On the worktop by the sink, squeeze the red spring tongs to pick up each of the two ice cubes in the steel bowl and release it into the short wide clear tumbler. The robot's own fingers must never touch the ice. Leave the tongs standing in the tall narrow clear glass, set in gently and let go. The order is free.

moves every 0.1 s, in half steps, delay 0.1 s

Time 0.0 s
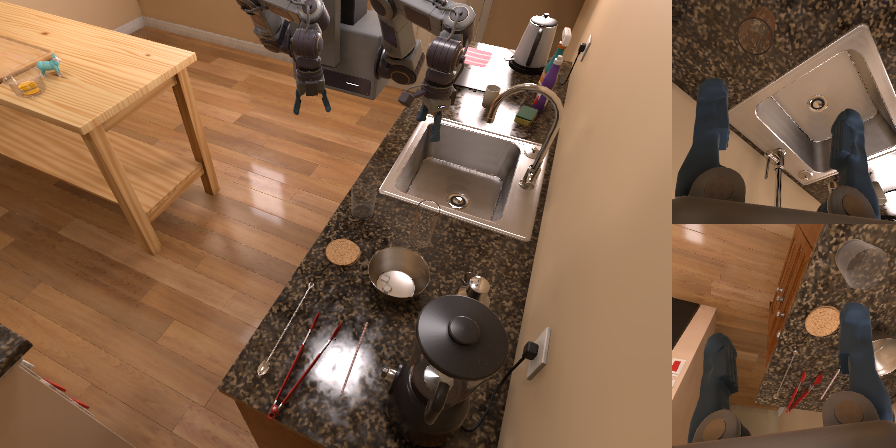C549 R487660494503600497599497512072e448598538 L559647456499600499477501597072e534589508

hold
B501499501
B503497505
B507493510
B510489515
B514485519
B517482524
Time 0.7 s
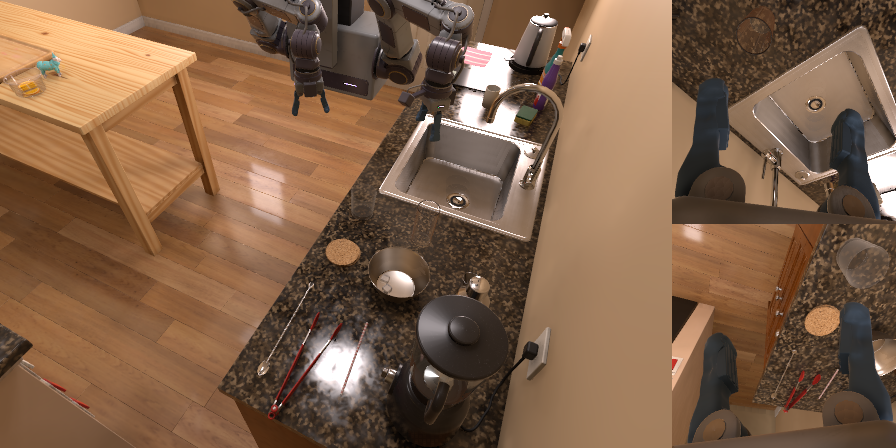C549 R485660492503600498599497515072e445598535 L558647456499600499474501597072e533589508

B520479529
B523476533
B527473537
B530470542
B533467546
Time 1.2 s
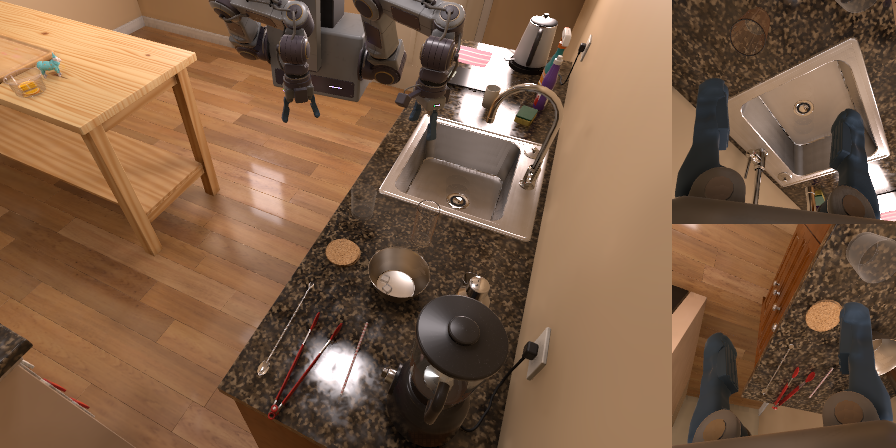C549 R478660484503600498597497526072e434598523 L555647457499600499464501593072e524589506

B536464550
B538462553
B541460556
B543458559
B545456563
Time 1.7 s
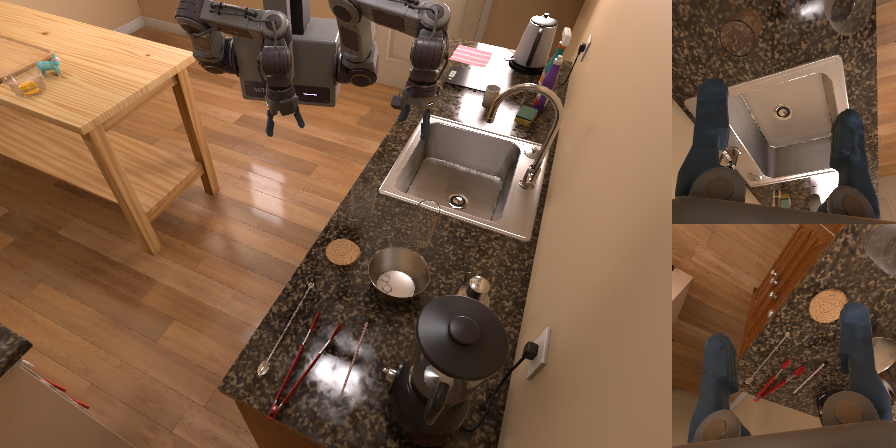C549 R469660470504600499590497544072e418598499 L550647457499600499447501585072e510588499

B547454565
B549453567
B551451569
B552450571
B553449573
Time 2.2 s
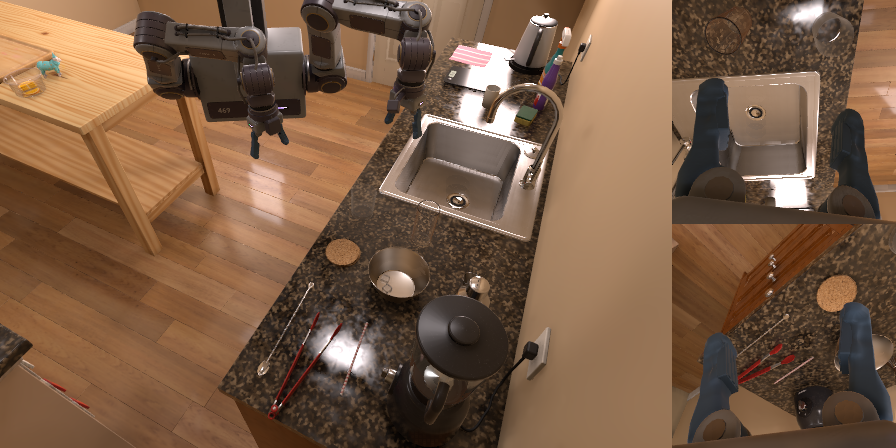C549 R462660448504600500576497564072e405598464 L543647456500600498428501569072e494588487

B554449574
B555448574
B555448575
B555448575
B555448575
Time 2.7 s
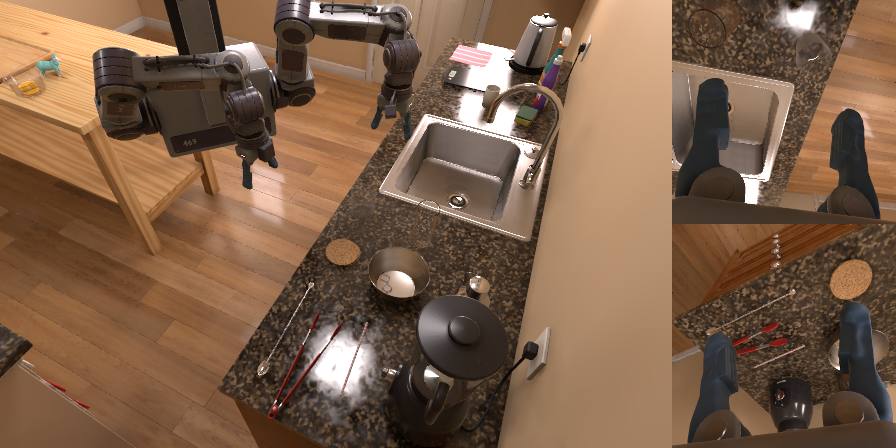C549 R460660423504600501556497583072e401598423 L536647453500600498411501547072e480588469

B555448574
B554449573
B553450572
B551451571
B550451569
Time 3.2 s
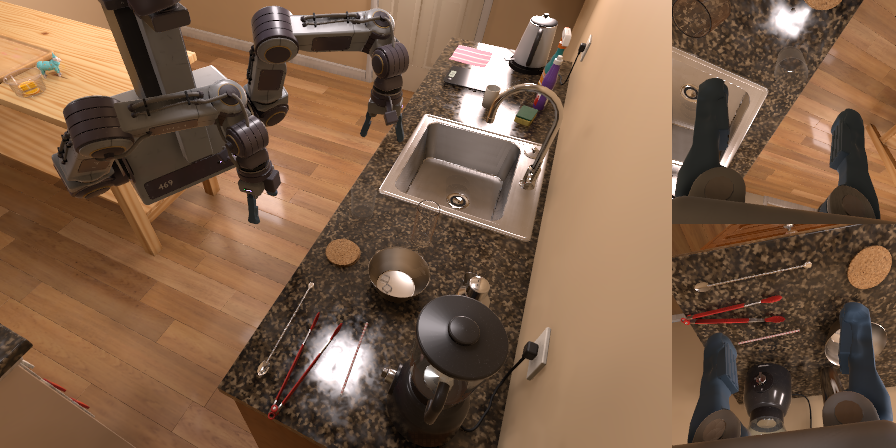C549 R465660398503600502531497595072e408598382 L530647448501600499402501520072e472588448

B549453567
B547454565
B545456562
B543458559
B540461556
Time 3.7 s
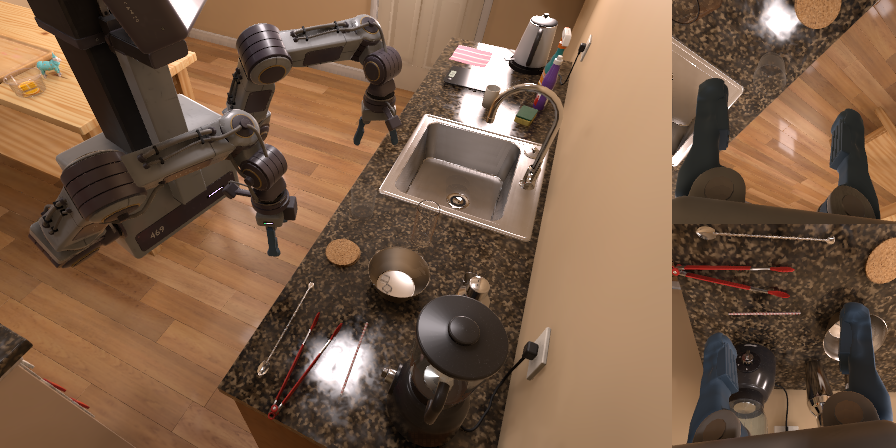C549 R475660378503600502507497600072e424598348 L526647442501600499400501496072e469588428

B538463553
B535465549
B532467545
B529470541
B526474537
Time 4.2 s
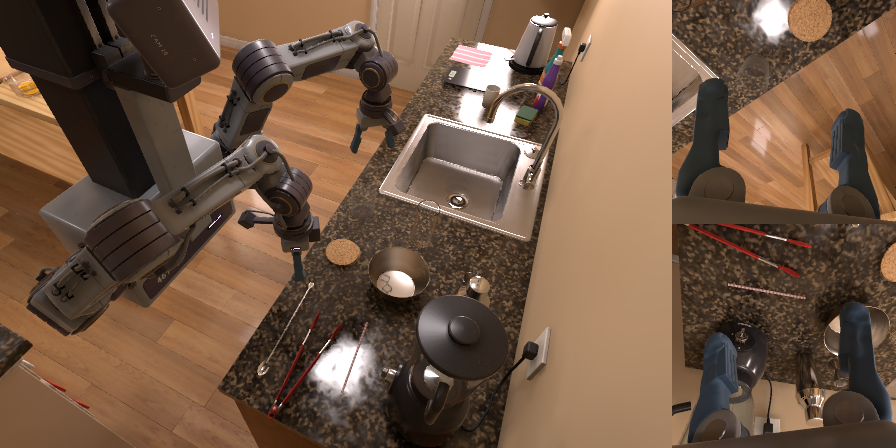C549 R486660365502600503487497599072e442598326 L524647437501600499403501477072e471589412

B523477532
B520480528
B516483523
B513486519
B510489514
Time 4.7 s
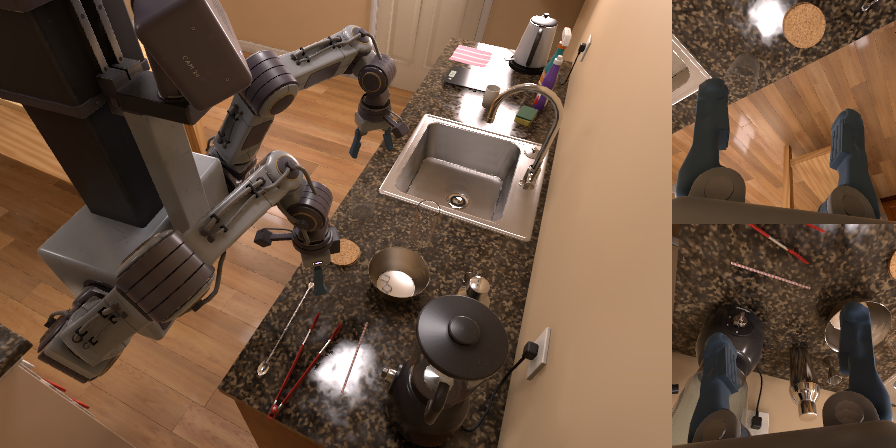C549 R494660358502600503476497597072e455598314 L523647434501600499406501465072e474589403

B506493509
hold
hold
hold
hold
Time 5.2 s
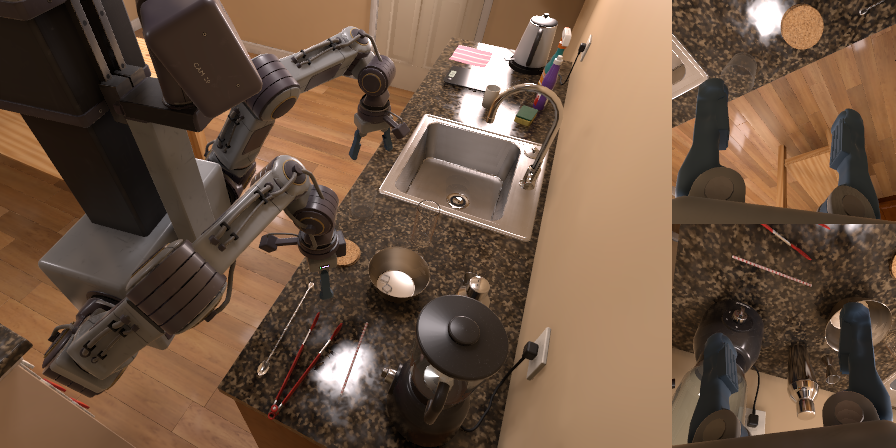C549 R496660356502600503473497596072e458598311 L523647433501600499407501463072e474589401

R495514492504492495500
R487530484508484490500
R479548475513476483500
R475560469514470480500
R472566466517466477500
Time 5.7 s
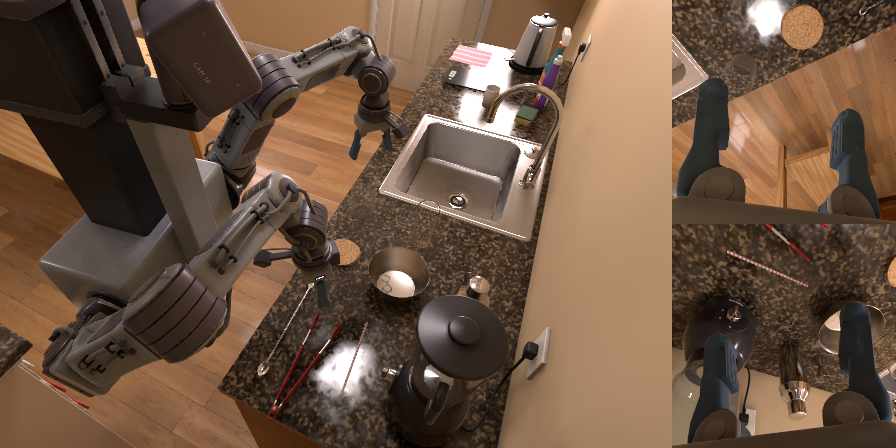C549 R494665353507599508464495593072e459600304 L523647433501600499407501463072e474589401

R468566465517464477500
R468566466517464477500
R468568466517464477500
R468568466517464477500
R466568466517464477500
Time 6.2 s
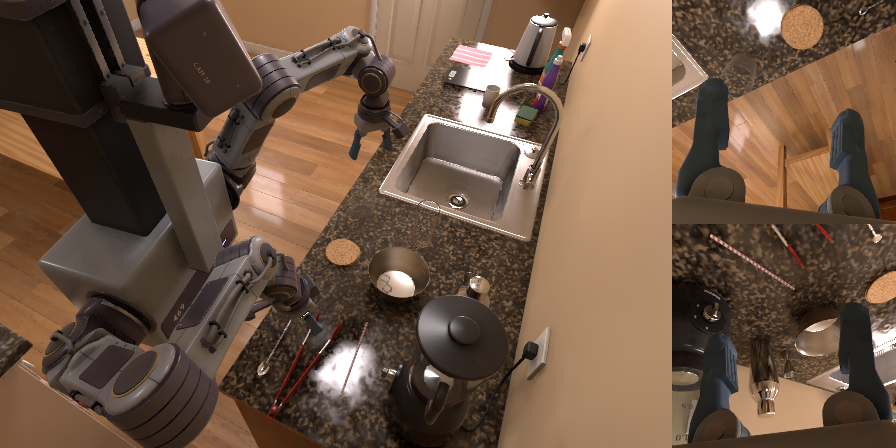C549 R488679346520595523441493580072e459608284 L523647433501600499407501463072e474588401

R466566466519464477500
R466568466519466477500
R468574466517466477500
R469582469517466477500
R474598477515468478500e460618429
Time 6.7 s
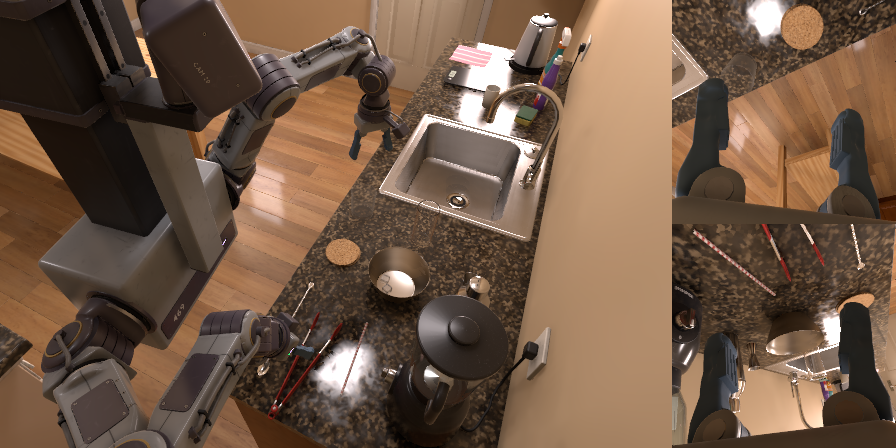C549 R482693339527587541422495562072e454622266 L523647433501600499407501463072e474588401

R481612488513472482500e467626447
R492618499509480486500e483618470
R500612506505488491500e495602490
R505594510502494494500e506578502
R504572512
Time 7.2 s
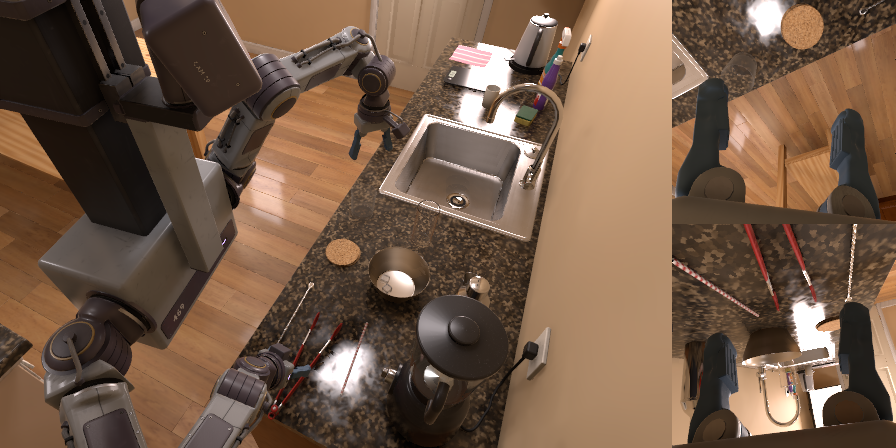C549 R479715338528580552412500548072e449645256 L523647433501600499407501463072e474588401

R503544508
R502522505
hold
R502502501
hold
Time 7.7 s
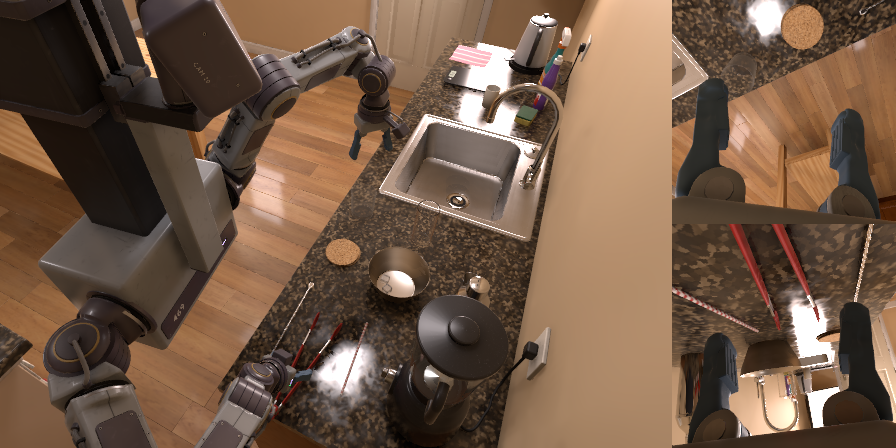C549 R480723340529580553412500548072e450652258 L523647433501600499407501463072e474589401

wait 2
R504522506500500500486
R507544509
R508562512
R508566512500498500500
R505562508
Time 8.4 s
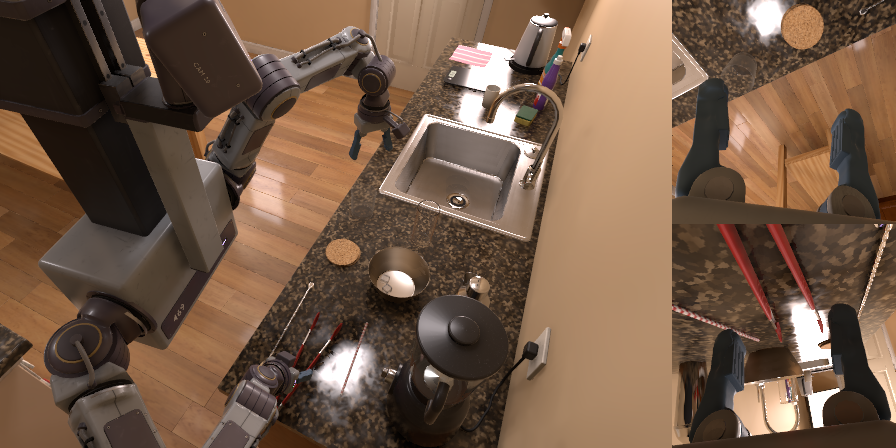C549 R481729341528580553412500547058e452656260 L523647433501600499407501463072e474589401

R506556507
R504550506
R502544505
R501530503
hold
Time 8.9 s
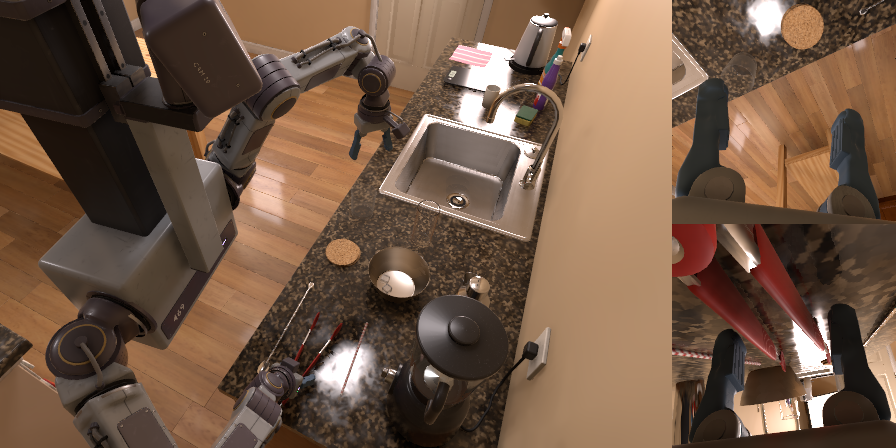C549 R482740343528580553412500547058e453663263 L523647433501600499407501463072e474589401

hold
hold
hold
R500500500500500500469
hold
hold
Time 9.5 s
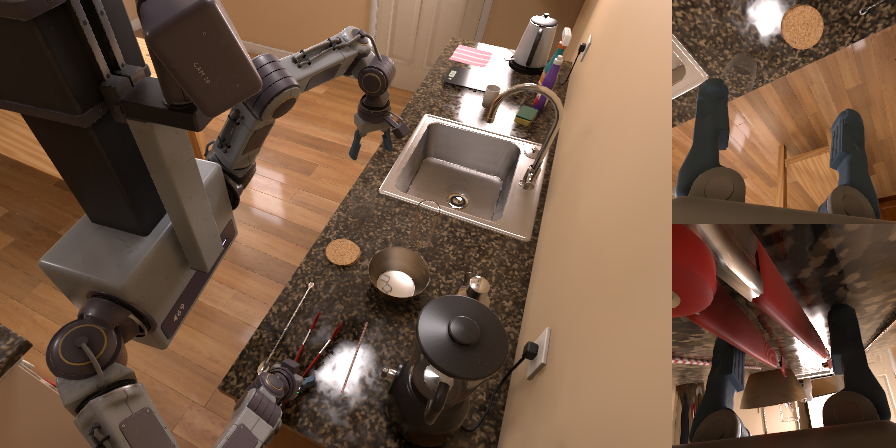C549 R482741343528580553412500547058e453664264 L523647433501600499407501463072e474589401

hold
hold
hold
hold
R499500502500500500497
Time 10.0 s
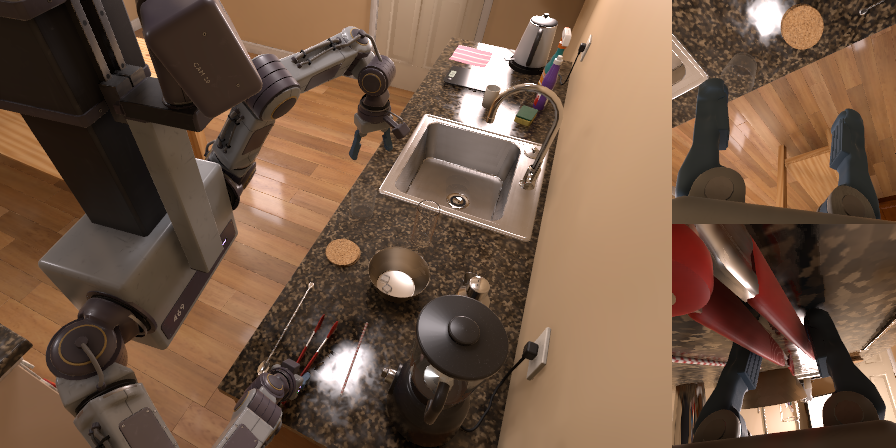C549 R482741342528580553412500547028e453664263 L523647433501600499407501463072e474589401

hold
hold
R500500500500500500496
R500500500
R500484500
R500456500
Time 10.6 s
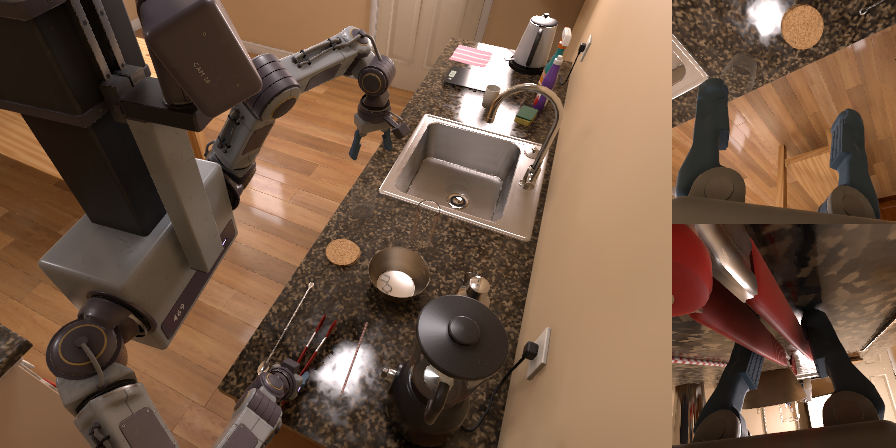C549 R482741343528580553412500547025e454664264 L523647433501600499407501463072e474589401

R500420500
R500392500e500432478
R500376500
R500374500
R500386500500500500500
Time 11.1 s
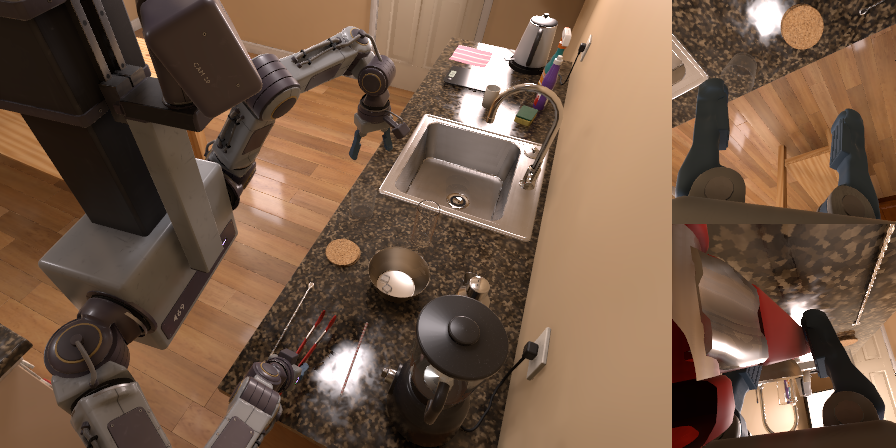C549 R482726343528580553412500547025e454654261 L523647433501600499407501463072e474589401

R500408500
R500436500
R500464500
hold
hold
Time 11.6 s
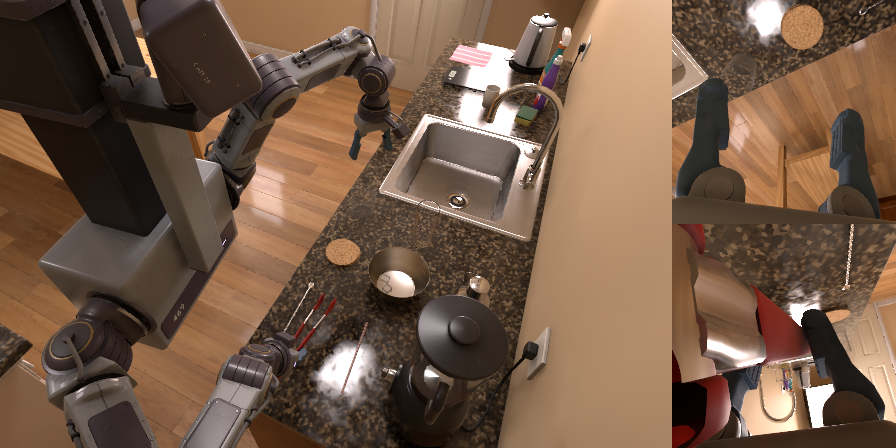C549 R482709342528580553412500547025e453641260 L523647433501600499407501463072e474589401

hold
hold
B500503503
B498512513
B496524528
B493537543
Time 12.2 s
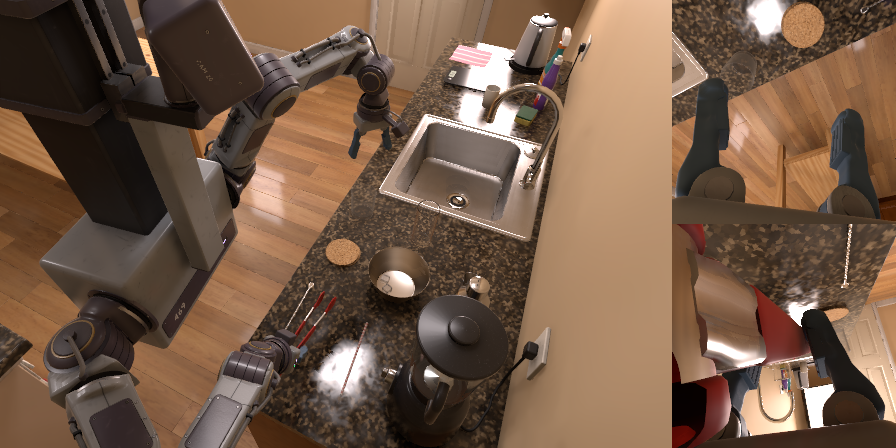C549 R482708343528580553411500546025e455641262 L523647434501600499407501462072e474589404

B491547555
B490555564
B488560570
B487562573
B487562573
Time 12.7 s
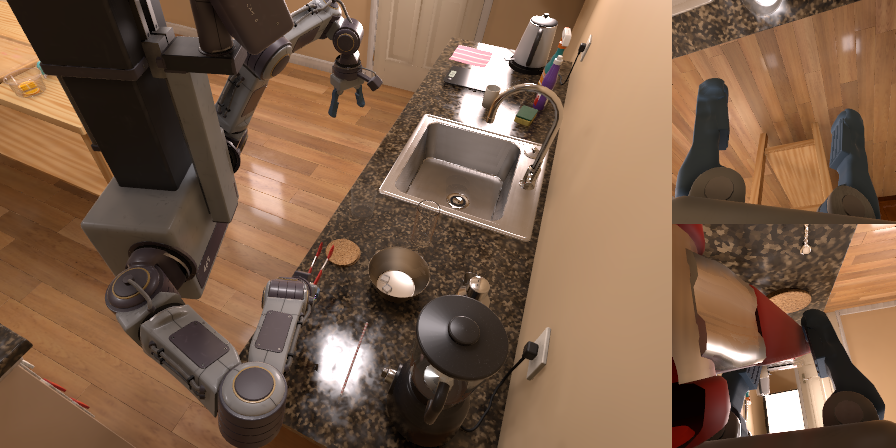C549 R487708385516580558403500526025e478641298 L507647482501600500418501443072e467589440

B488559569
B490553562
B491545553
B493535542
B496523528
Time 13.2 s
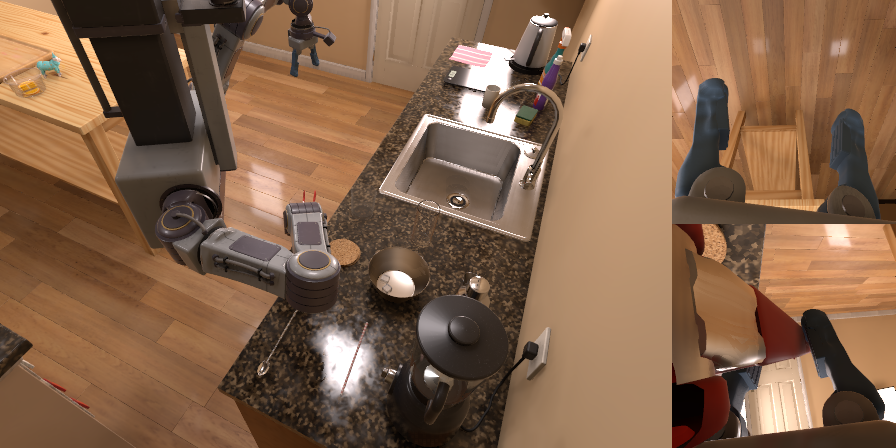C549 R482708432501580560400500502025e494641345 L478647531502600500434501425072e449589480

B499511513
hold
hold
R500498500
hold
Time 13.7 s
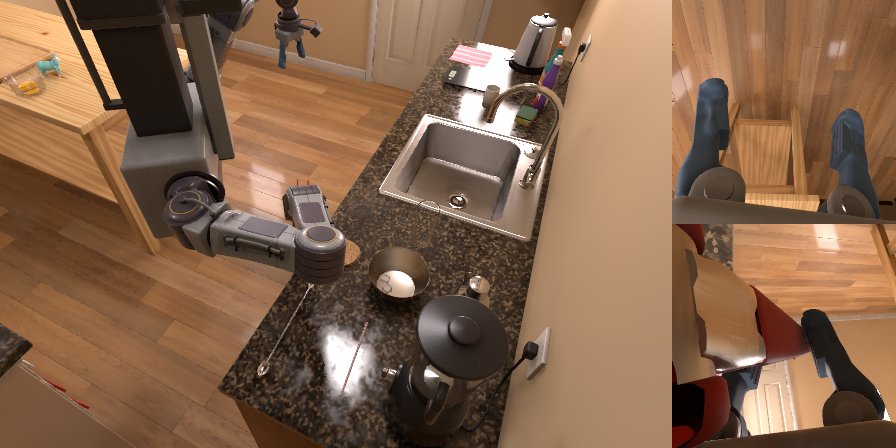C549 R480708441498580560400500497025e496641355 L470647540501600500438501422072e444589488

hold
hold
R518496490501492494505
R539494481497482487504
R562490472495472481500
R575488469494466477500
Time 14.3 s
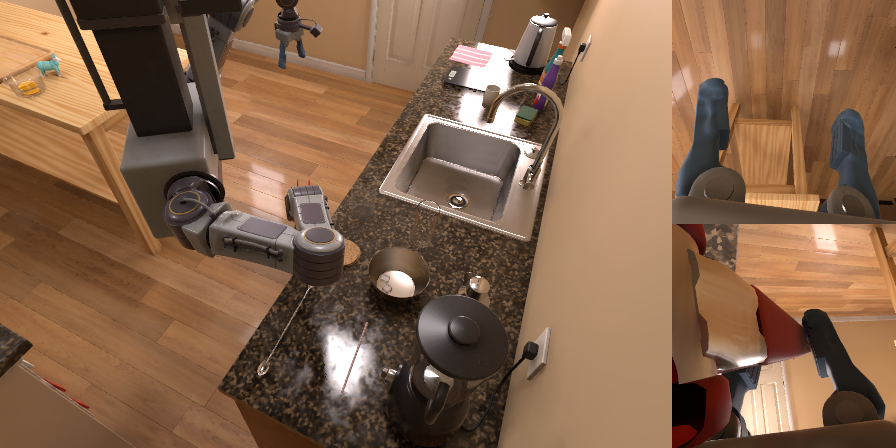C549 R482707440498580560400503493030e495640353 L470647540501600500438501422072e444589488

R583484468494462474497
R584482470496460473500
R582480471496460473500
R581478472496460473500
R579476476494460471500
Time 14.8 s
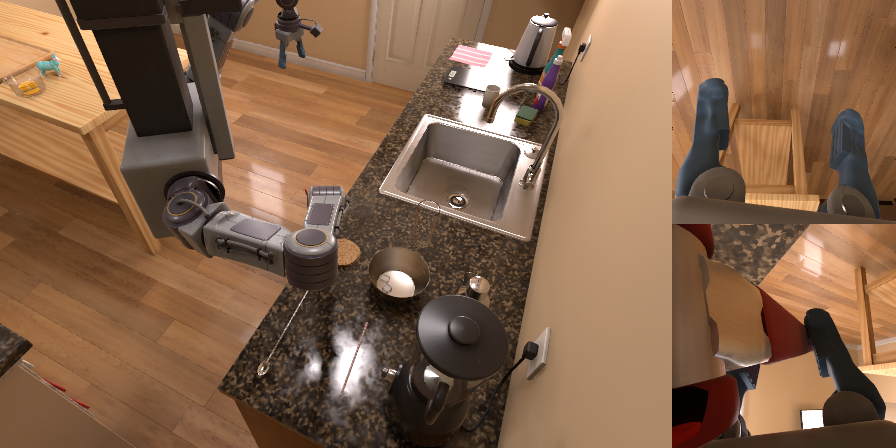C549 R498704434497583556408519467029e493635349 L470647540501600500438501422072e444589488

R579474479494460471500
R574474483493460472500
R573474484493462472500
R569472487493462472500
R567472487496460473500
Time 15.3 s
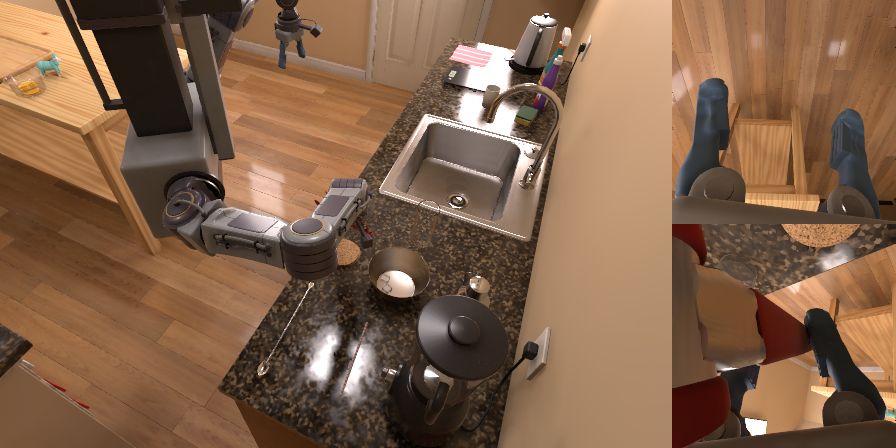C549 R514699429498586551426534441029e492630351 L470647540501600500438501422072e444589488

R564470489496460473500e504482520
R560470492496460473500
R556470493494460471500
R555470494493460472500
R550468495493462472500
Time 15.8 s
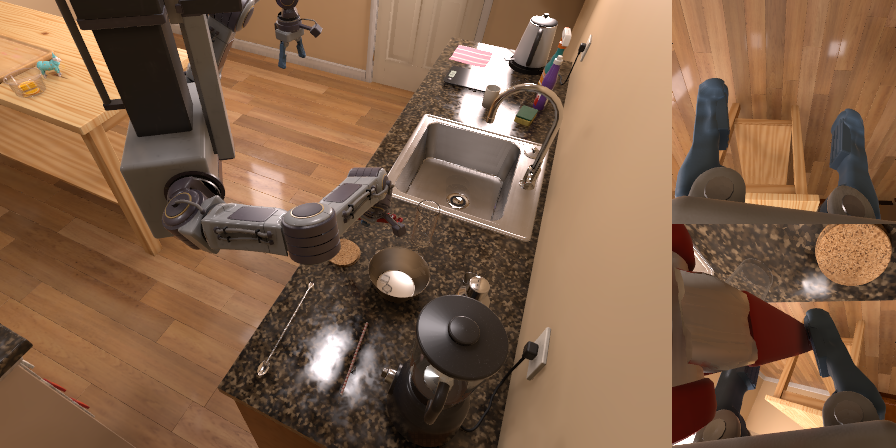C549 R526694427501588548454543422029e493626355 L470647540501600500438501422072e444589488

R547468497493462472500
R544468497494460471500
R542470497496460473500
R536468496496460473500
R533470496494460474500
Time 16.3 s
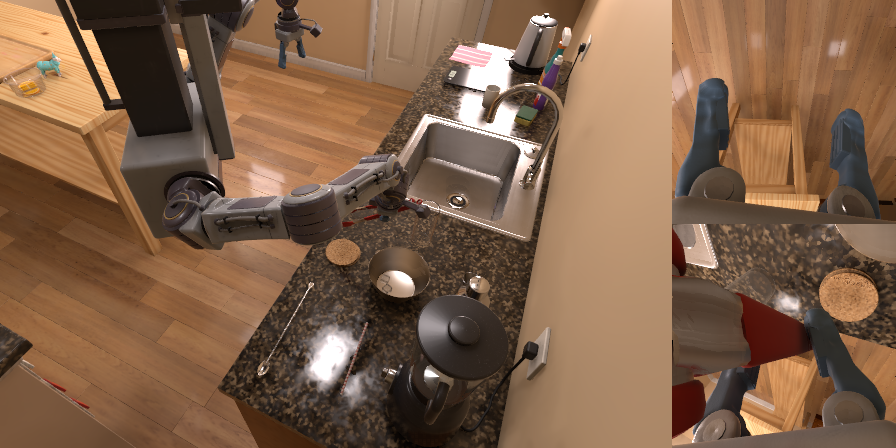C549 R536687427505589545486545412029e493620361 L470647540501600500438501422072e444589488

R529470497494460471500
R526472497493460472500
R523472497494460471500
R520472496494460474500
R516474494494460474500
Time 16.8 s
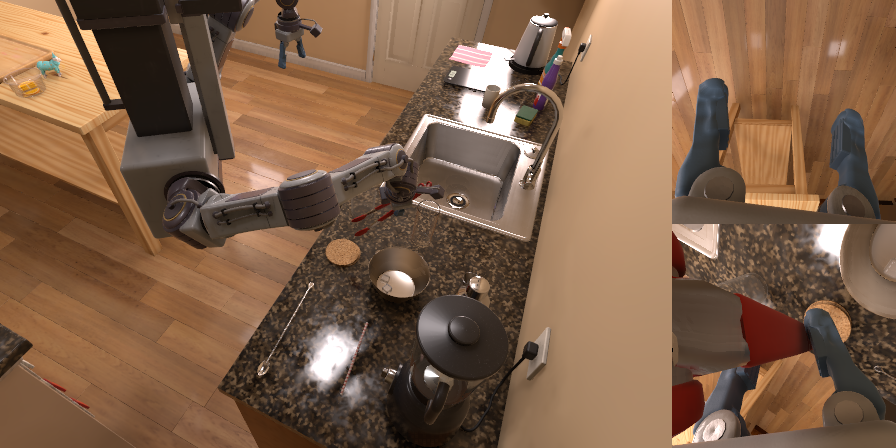C549 R542682426510589544521541411029e492616364 L470647540501600500438501422072e444589488

R512476493494462474500
R509476492496462473500
R507478489496462473500
R504480489496460473500
R501482486494460474500
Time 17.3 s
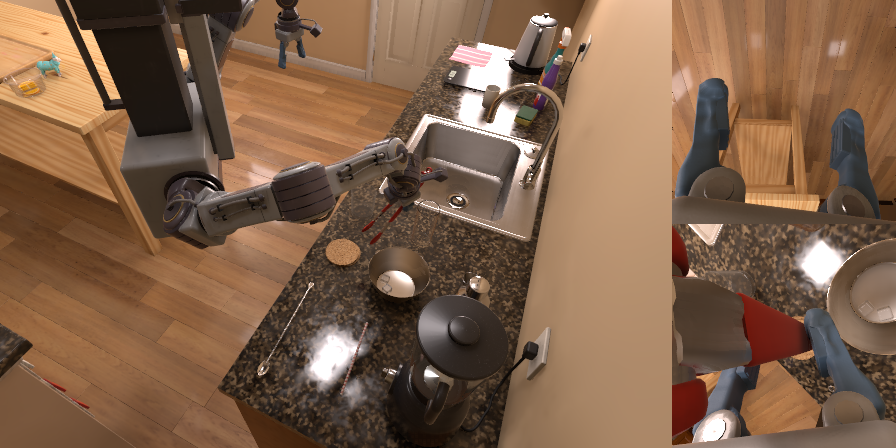C549 R545677425515589544552531420029e490612364 L470647540501600500438501422072e444589488

R499482486494460474500
R497484484493460472500
R495488481493460472500
R493492479494460474500e486494473
R494504477495462475500
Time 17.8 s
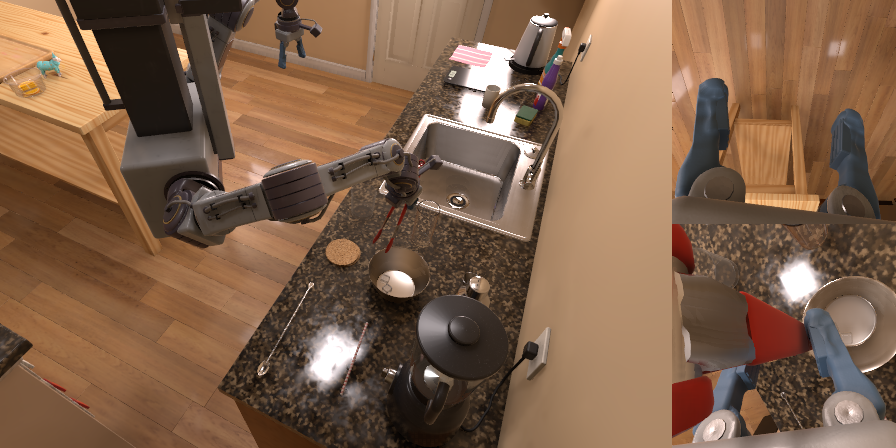C549 R545673421520587545577514438029e486608361 L470647540501600500438501422072e444589488

R492518478495466478500
R493536482497476484500
R497546490498486491500
R498538494499494496500
hold
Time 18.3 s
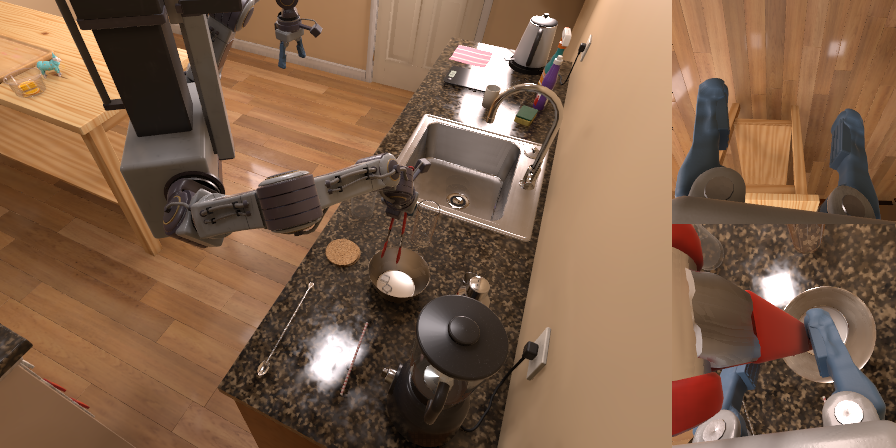C549 R543678417522586547590501456029e486610356 L470647540501600500438501422072e444589488

hold
hold
hold
R498524501
R495550504502500499500
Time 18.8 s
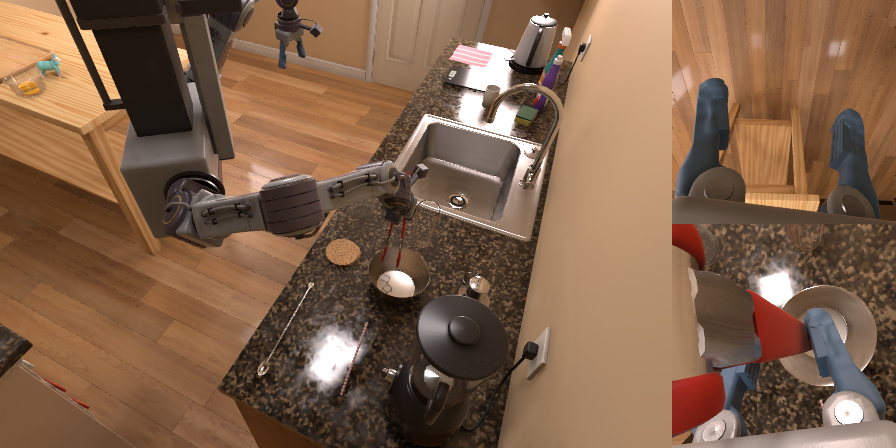C549 R543680417523585547590500457029e486611356 L470647540501600500438501422072e444589488

R493570504
R493574504
R496566501
R497558500
R499550498
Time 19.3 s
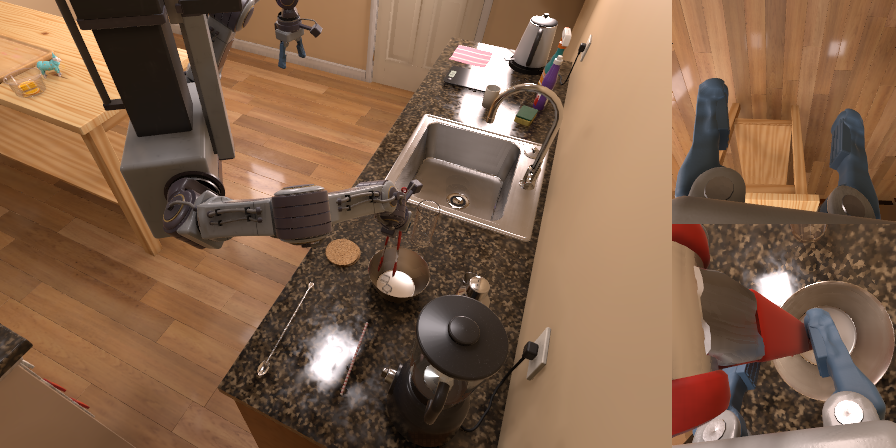C549 R542694418523585548590500457029e489616356 L470647540501600500438501422072e444589488

R499544498
R500530500
hold
hold
hold
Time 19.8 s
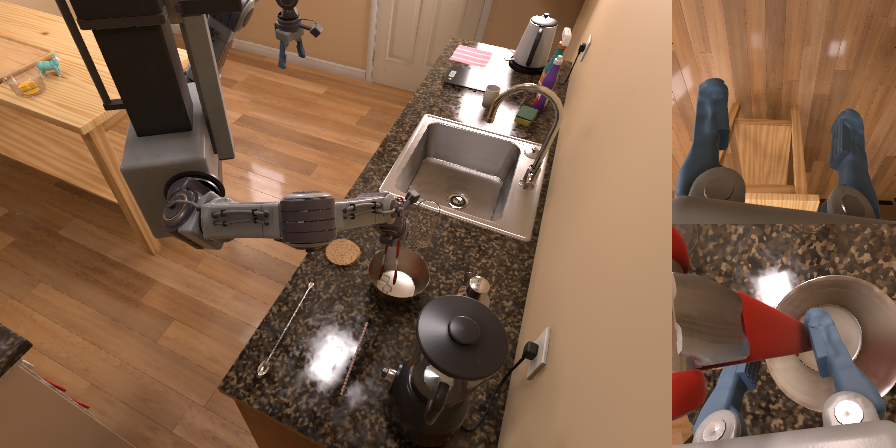C549 R542701418523585547590500457029e492620357 L470647540501600500438501422072e444589488

hold
R500500500500500500490
R500500500500500500490
R500500500500500500490
hold
R500498500500500500490
R500498500500500500490
R500498500500500500490
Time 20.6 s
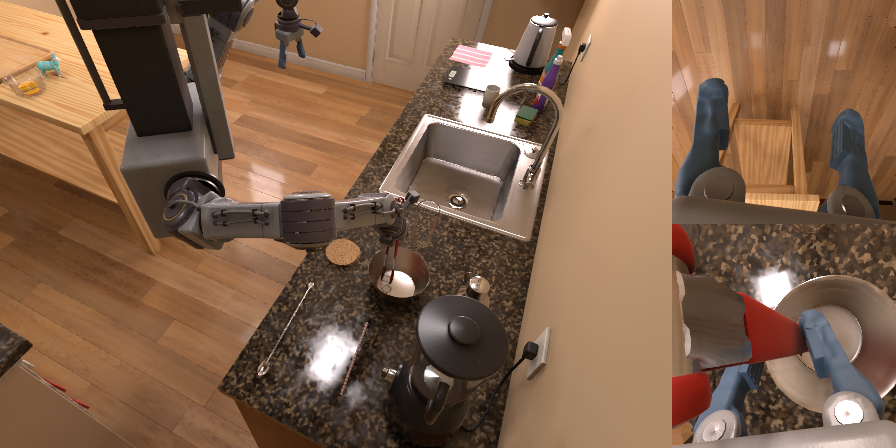C549 R542701418523585547590500457022e492620357 L470647540501600500438501422072e444589488

R500498500500500500490
hold
hold
R500482500
R500452500
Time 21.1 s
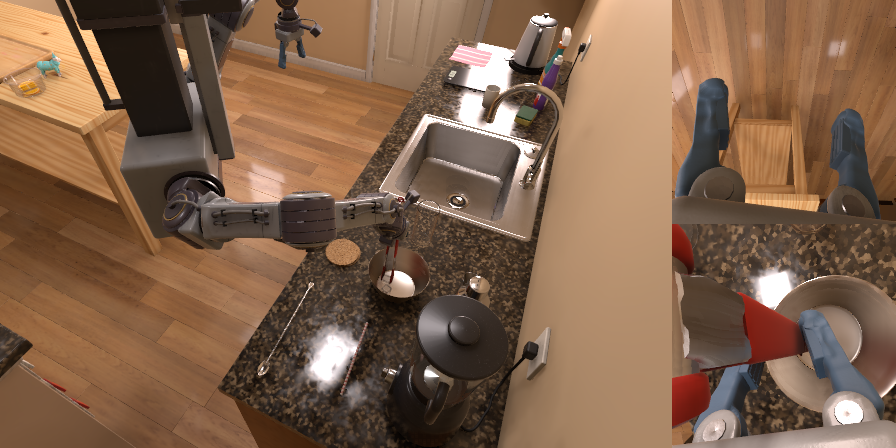C549 R542701418523585547590500457022e492620357 L470647540501600500438501422072e444589488

R500414500e476462486
R500384503
R497370518
R490374545
R484398578
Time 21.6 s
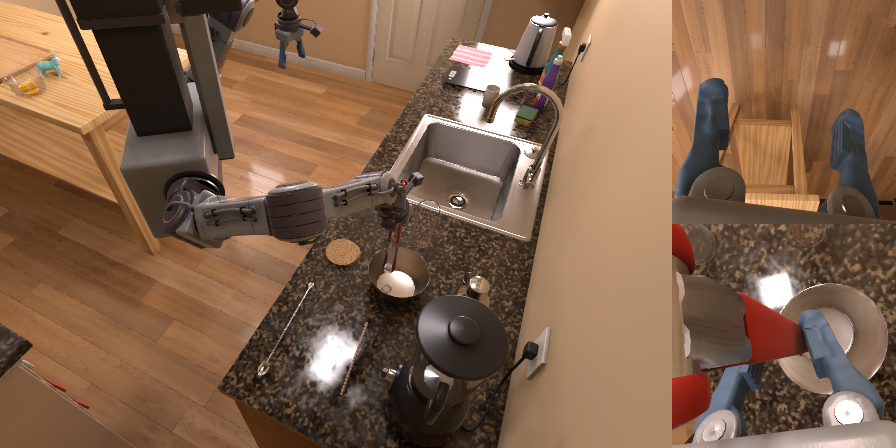C549 R542684418523585548590500456022e487613355 L470647540501600500438501422072e444588488

R477434610
R470466631502500499500
R466486642
R466496644
R467498646
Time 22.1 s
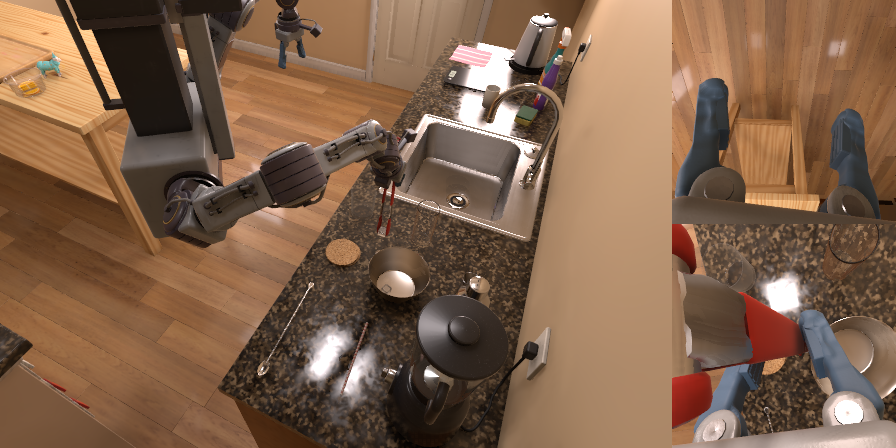C549 R537671439523585547590500456022e486605369 L470647540501600500438501422072e444588488

R466500647
R466498647
R466500644
R468500638
R472508617
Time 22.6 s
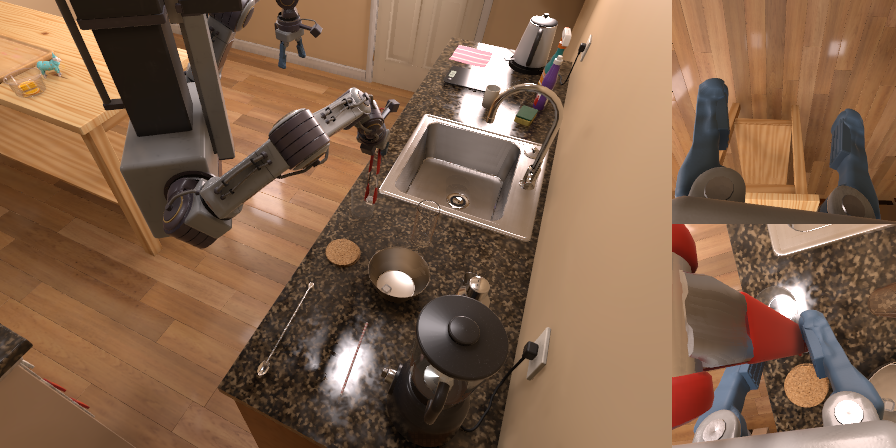C549 R531670469523585547590500456022e487607393 L470647540501600500438501422072e444589488

R479520585
R488526551
hold
hold
hold
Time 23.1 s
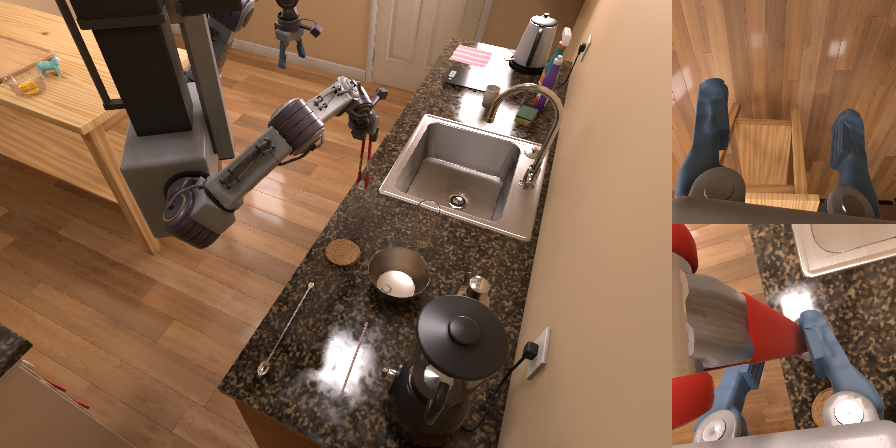C549 R526674486523585548590500456022e484612408 L470647540501600500438501422072e444588488

R501500502
hold
hold
R505524496502500499500e513518494
R506550495
R505576493503500500500
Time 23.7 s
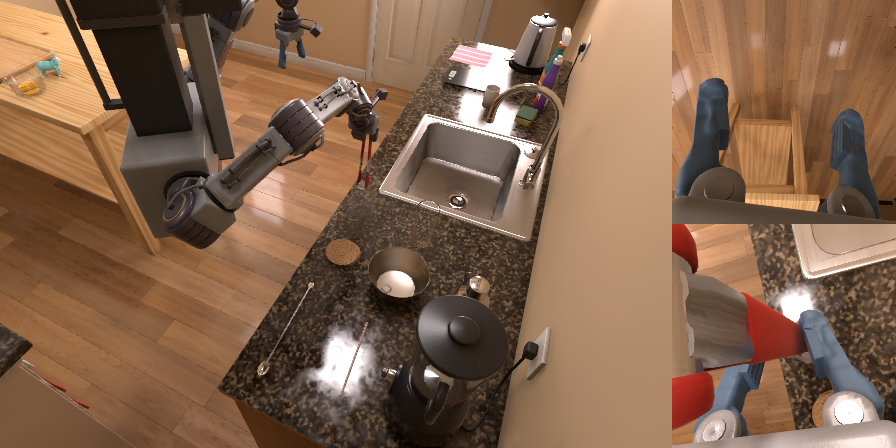C549 R527675486524584548590500456022e484613408 L470647540501600500438501422072e444589488

R502588496
R500584497
R500574497
R500560500
R500548500
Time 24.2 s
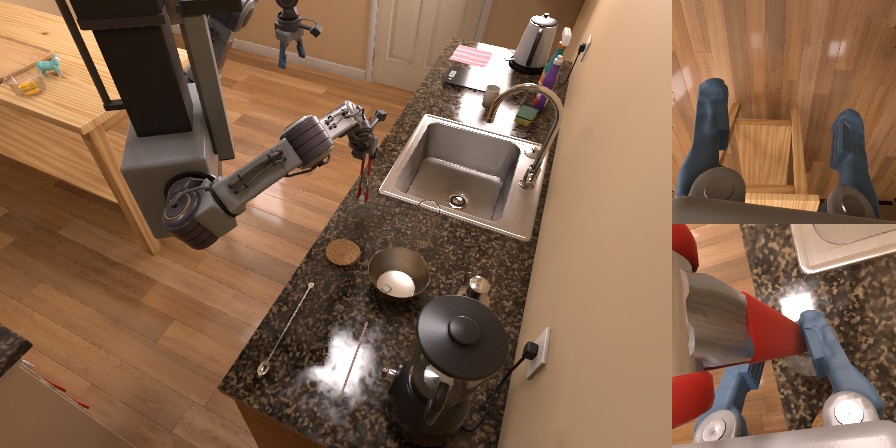C549 R527691485523584549590500456022e489622408 L470647540501600500438501422072e444589488

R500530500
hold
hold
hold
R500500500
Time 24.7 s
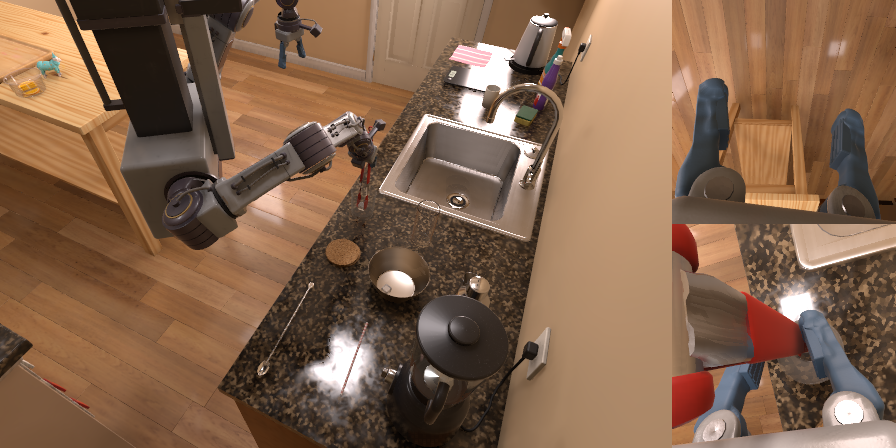C549 R527697485524584549590500456022e490625409 L470647540501600500438501422072e444589488

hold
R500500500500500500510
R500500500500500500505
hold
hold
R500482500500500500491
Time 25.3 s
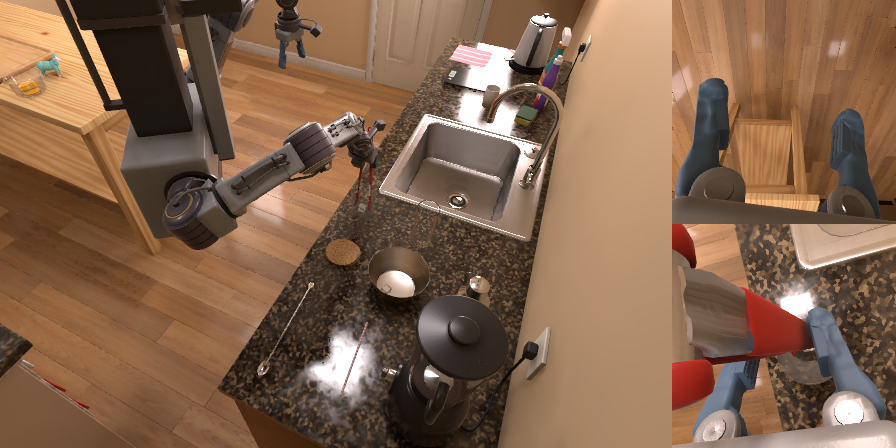C549 R527697485524584549590500456030e490625409 L470647540501600500438501422072e444589488

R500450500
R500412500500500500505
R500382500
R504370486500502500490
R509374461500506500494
